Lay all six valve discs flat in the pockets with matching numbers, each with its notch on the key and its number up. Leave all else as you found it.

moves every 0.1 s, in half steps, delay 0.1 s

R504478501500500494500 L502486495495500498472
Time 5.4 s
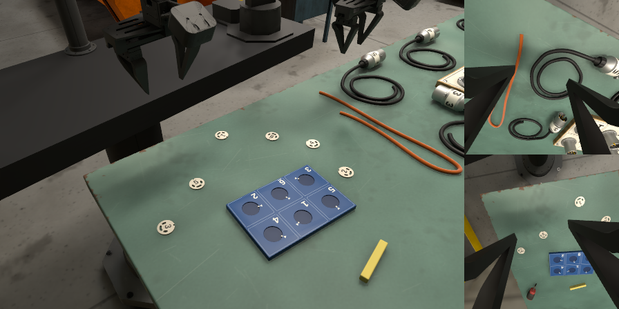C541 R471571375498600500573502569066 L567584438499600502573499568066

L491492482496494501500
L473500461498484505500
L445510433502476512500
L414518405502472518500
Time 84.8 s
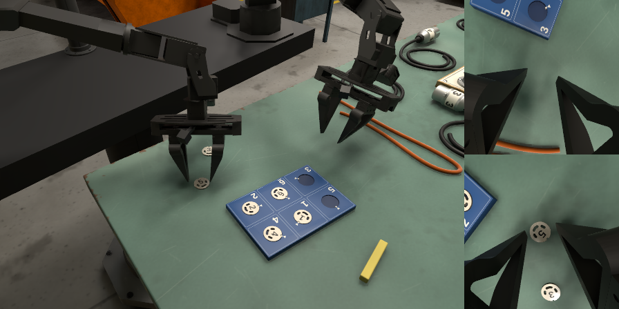C541 R484608358500592461400500500038 L545600378469593480439497579038

R519498493
R520498491
hold
hold
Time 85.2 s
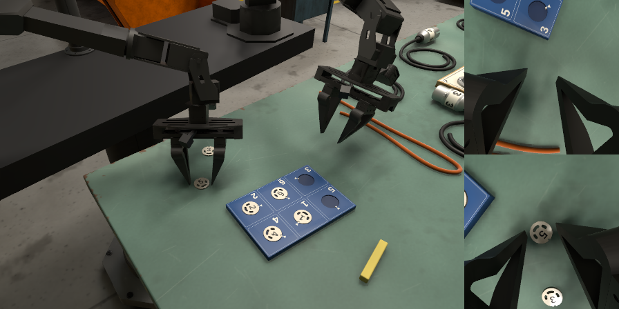C541 R485610358500592461400500499038 L545600378469593480439497579038

hold
hold
R514482493500500494486
R513484493
hold
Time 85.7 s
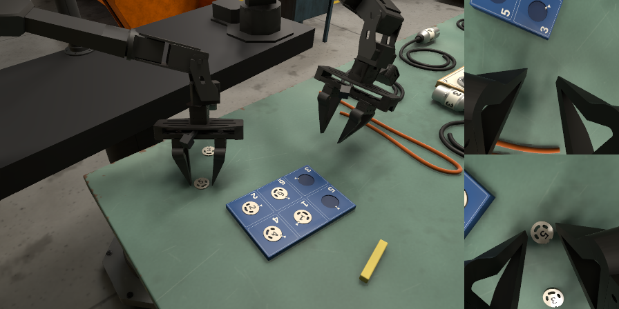C541 R485610358500592461400500499028 L545600378469593480439497579038

R513484495500500494493
hold
hold
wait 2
R511484494501502496511
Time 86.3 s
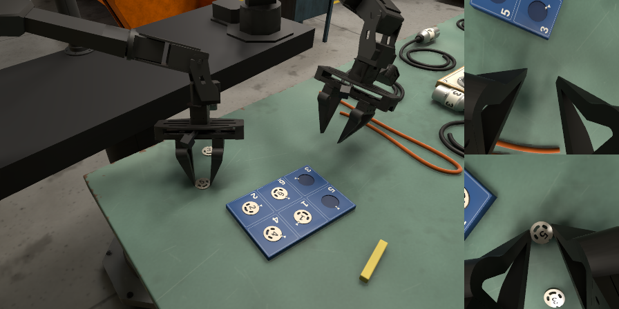C541 R485610358501592461400501499027 L545600378469593480439497579038

hold
hold
R509484495
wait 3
R509486495501502496486
hold
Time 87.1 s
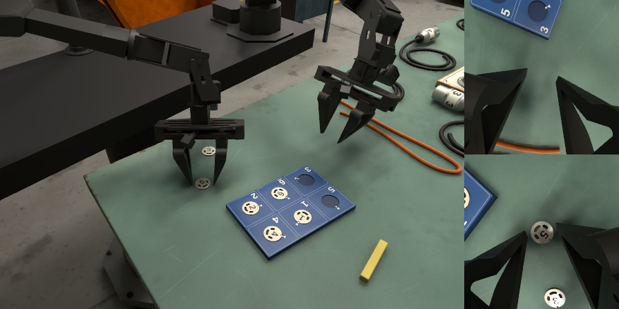C541 R486610358501592461400501499038 L545600378469593480439497579038

hold
R511484496501500496493
hold
hold
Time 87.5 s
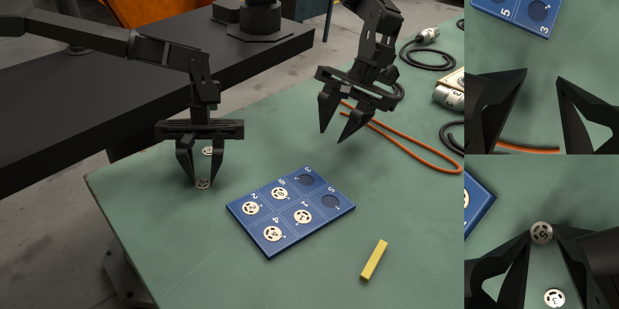C541 R486610358501592461400501499027 L545600378469593480439497579038

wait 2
R515450505502494493500
R519420517504484492500
R518410538505462496500
R521406567507440495500
R525422608509414495500
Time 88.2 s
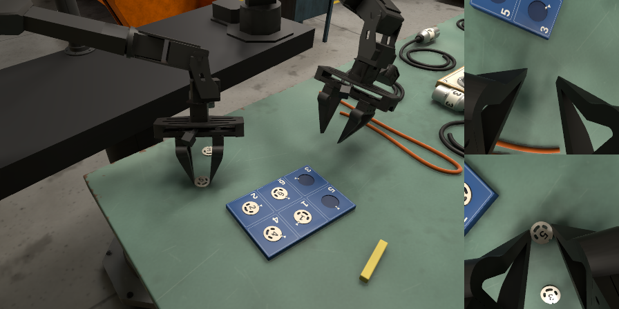C541 R485608359501592462400498492027 L545600378469593480439497579038

R526442646508396493500
R529454668507386489500
R531462673504384486500
R528490653500392487500
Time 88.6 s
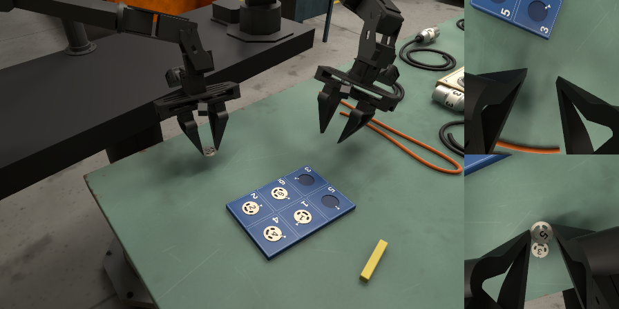C541 R488603376517594470417498444027 L545600378469593480439497579038

R523516621495406491500
R518524576494434494500
R511530537493460498500
R505522513
